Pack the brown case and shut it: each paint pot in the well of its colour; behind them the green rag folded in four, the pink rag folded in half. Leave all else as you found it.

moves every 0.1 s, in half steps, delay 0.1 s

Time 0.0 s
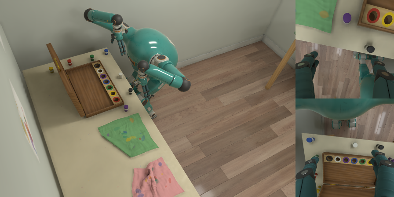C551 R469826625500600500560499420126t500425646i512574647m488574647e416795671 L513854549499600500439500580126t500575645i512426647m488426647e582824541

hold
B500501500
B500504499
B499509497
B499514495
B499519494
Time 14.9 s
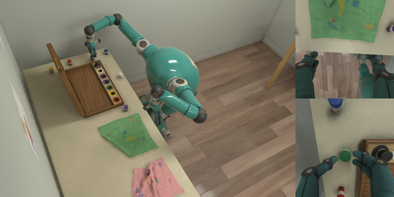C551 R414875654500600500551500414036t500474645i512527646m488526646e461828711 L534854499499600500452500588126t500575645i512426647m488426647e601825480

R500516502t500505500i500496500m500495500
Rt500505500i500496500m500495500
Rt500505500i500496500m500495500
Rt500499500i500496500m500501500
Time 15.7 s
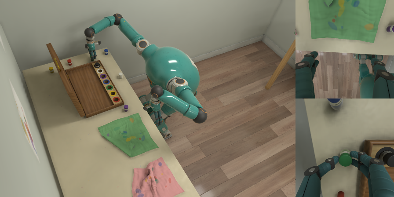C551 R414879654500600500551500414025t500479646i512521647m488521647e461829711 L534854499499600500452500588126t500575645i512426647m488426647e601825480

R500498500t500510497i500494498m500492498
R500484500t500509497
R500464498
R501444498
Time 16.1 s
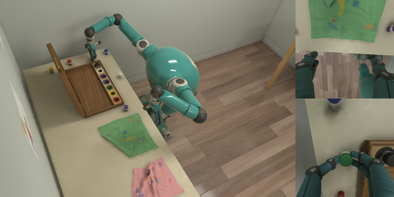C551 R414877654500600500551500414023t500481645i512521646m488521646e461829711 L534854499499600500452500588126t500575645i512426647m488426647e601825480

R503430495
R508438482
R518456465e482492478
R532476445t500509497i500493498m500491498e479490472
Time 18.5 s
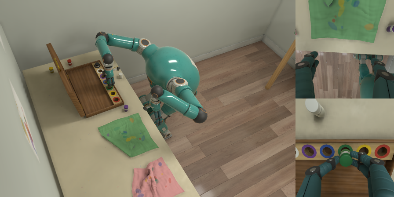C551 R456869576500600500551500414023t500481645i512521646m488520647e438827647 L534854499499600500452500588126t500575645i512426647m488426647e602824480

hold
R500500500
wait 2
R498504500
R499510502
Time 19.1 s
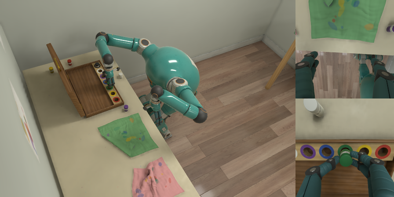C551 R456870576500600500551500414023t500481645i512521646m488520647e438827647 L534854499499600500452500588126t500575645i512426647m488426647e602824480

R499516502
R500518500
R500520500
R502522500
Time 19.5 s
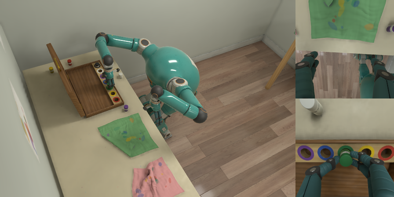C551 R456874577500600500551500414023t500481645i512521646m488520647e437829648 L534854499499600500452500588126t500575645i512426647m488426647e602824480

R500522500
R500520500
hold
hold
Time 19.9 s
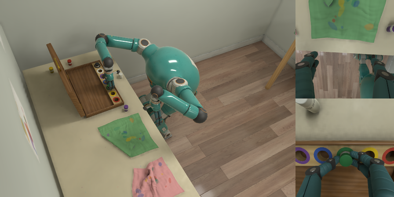C551 R456877577500600500551500414023t500481645i512521646m488520647e437831648 L534854499499600500452500588126t500575645i512426647m488426647e602824480

R500502500t500510497i500492498m500490497
Rt500512496m500489496
Rt500509497i500493498m500491497
Rt500503499i500498499m500497499
R500500500t500499500i500501500m500501500
Rt500498500i500503500m500502500
R500496500t500497500i500504500m500503500
R500478500t500497500m500504500e504484499
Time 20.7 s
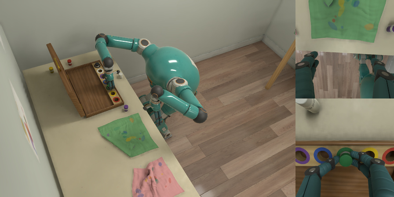C551 R456877577500600500551500414026t500479645i512522646m488522647e437831648 L534854499499600500452500588126t500575645i512426647m488426647e602824480

R500458502t500496500i500503500m500504500e505474505
R504442509t500491500i500507500m500508500e507470504
R512436522i500506500m500506500e507470513
R524450546e506472533
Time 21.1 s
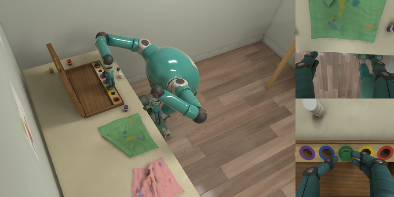C551 R457868578500600500551500414039t500472645i512528646m488528647e438825649 L534854499499600500452500588126t500575645i512426647m488426647e601824480

R537472567e503482555
R546488585e505488569
R550494593e509488576
R549498589
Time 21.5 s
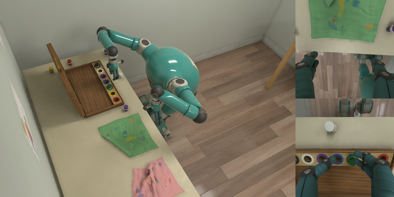C551 R466862594499600500551500414045t500468645i512531646m488531647e440821664 L534854499499600500452500588126t500575645i512426647m488426647e601825480

R544504578
R531518556
R518530533501500498500
R507526513
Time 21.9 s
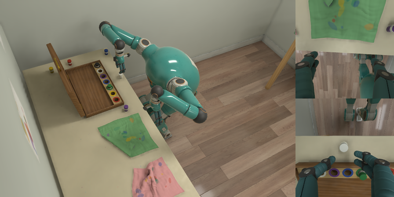C551 R473863607499600500551500414045t500468645i512531646m488531647e442821673 L534854499499600500452500588126t500575645i512426647m488426647e601825480

R501514504
hold
hold
hold
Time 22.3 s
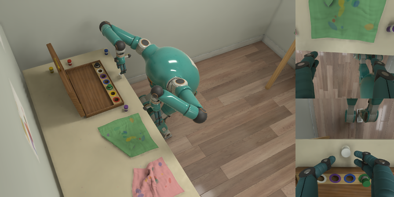C551 R474867609500600500551500414045t500468645i512531646m488531647e441822675 L534854499499600500452500588126t500575645i512426647m488426647e601825480

R501514498t500502499i500499500m500498499
R501528498t500506499i500497500m500495499
R502538500t500505500i500496500m500495500
R502542500i500496501
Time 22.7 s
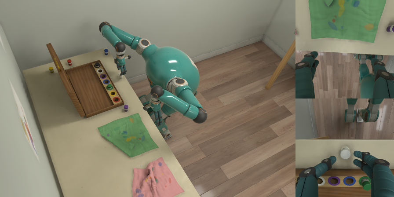C551 R475871609500600500551500414040t500472645i512529646m488528646e441824675 L534854499499600500452500588126t500575645i512426647m488426647e601825480

R502538500t500503501i500496501m500496501
R502530500t500504500i500496500m500495500
R500518500t500504500i500494500m500495500
R500506500t500505500i500494500m500495500
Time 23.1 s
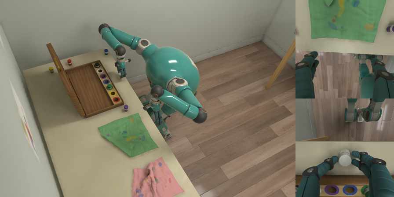C551 R475879609500600500551500414031t500476645i512525647m488523647e440828674 L534854499499600500452500588126t500575645i512426647m488426647e601825480

Rt500505500i500495500m500495500
Rt500499500i500494500m500499500
Rt500499500i500494500
Rt500503499i500498499m500497499
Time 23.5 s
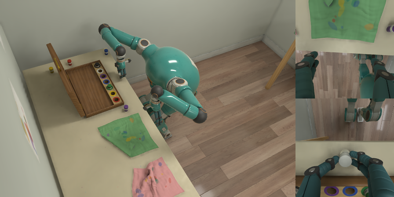C551 R475879609500600500551500414025t500477646i512519647m488521647e440828674 L534854499499600500452500588126t500575645i512426647m488426647e601825480

Rt500510497i500497498m500494498
Rt500511497m500493498
R500498500t500511497i500494498m500492498
R500484500
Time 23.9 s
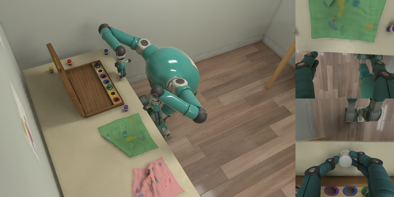C551 R475879609500600500551500414023t500480645i512519646m488520647e440828674 L534854499499600500452500588126t500575645i512426647m488426647e601825480

R500464500i500493498m500491497e507478502
R498444499e509470502
R494432500e511468501
R482438502t500510496
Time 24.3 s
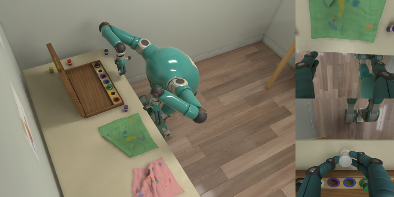C551 R474868609500600500551500414022t500480645i512518646m488520647e441822675 L534854499499600500452500588126t500575645i512426647m488426647e601824480

R465454509i500493498m500490497
R441476513t500512496i500492498
R421492516t500513495i500491497m500488496
R408500519
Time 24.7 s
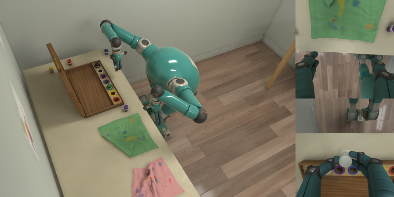C551 R465861611500600500552500414022t500480645i512518646m488520647e443822679 L534854499499600500452500588126t500575645i512426647m488426647e601824480

R402500522
R404500522
R410502518
R428510516
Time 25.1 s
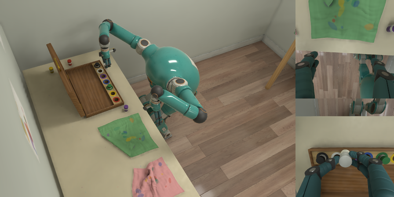C551 R442861616501600500551499414022t500480645i512518646m488520647e445827687 L534854499499600500452500588126t500575645i512426647m488426647e601824480

R447520511
R472532505
R490540502e502508510
R498530500e504500507
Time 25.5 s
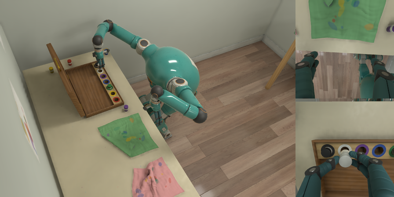C551 R435867618500600500551500414022t500480645i512518646m488520647e445829689 L534854499499600500452500588126t500575645i512426647m488426647e601824480

R500514500
hold
hold
hold
R500504500
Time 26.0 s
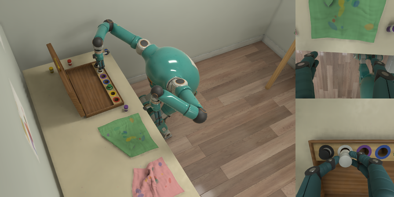C551 R434870618500600500551500414022t500480645i512518646m488520647e445829690 L534854499499600500452500588126t500575645i512426647m488426647e601825480

R502510501
R502516501
R500518500
R500520500
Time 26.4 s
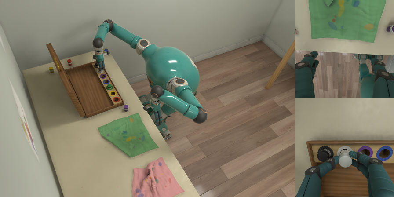C551 R435872618500600500551500414022t500480645i512518646m488520647e445829690 L534854499499600500452500588126t500575645i512426647m488426647e601825480

R500520500
R500520500
R500520500
hold
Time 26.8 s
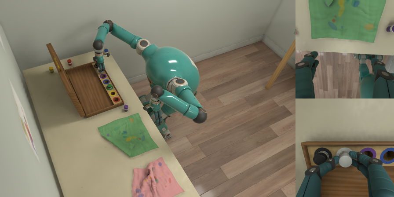C551 R435877618500600500551500414022t500480645i512518646m488520647e445831691 L534854499499600500452500588126t500575645i512426647m488426647e601825480

hold
hold
R500488500
R500472500
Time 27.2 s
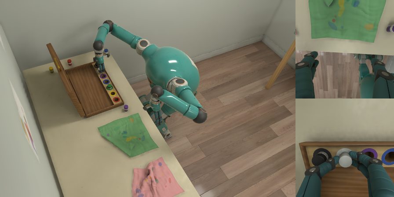C551 R435877618500600500551500414022t500480645i512518646m488520647e445831691 L534854499499600500452500588126t500575645i512426647m488426647e601825480

R500462500
R500460500
R500474500
hold
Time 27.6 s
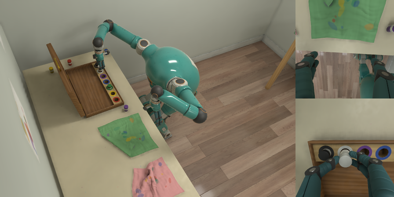C551 R435870618500600500551500414022t500480645i512518646m488520647e445829690 L534854499499600500452500588126t500575645i512426647m488426647e601825480

hold
R500502500
hold
hold
hold
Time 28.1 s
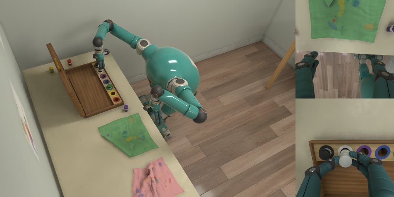C551 R435870618500600500551500414022t500480645i512518646m488520647e445829690 L534854499499600500452500588126t500575645i512426647m488426647e601825480

R500506500
R498510500
R498516500
R500520500
R502520501
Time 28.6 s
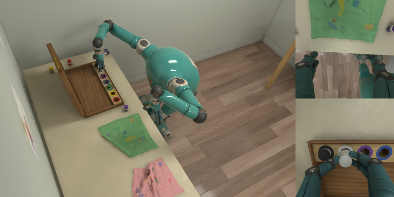C551 R434872618500600500551500414022t500480645i512518646m488520647e445830690 L534854499499600500452500588126t500575645i512426647m488426647e601825480

R500520502
R500520500
R500520500
R500512500
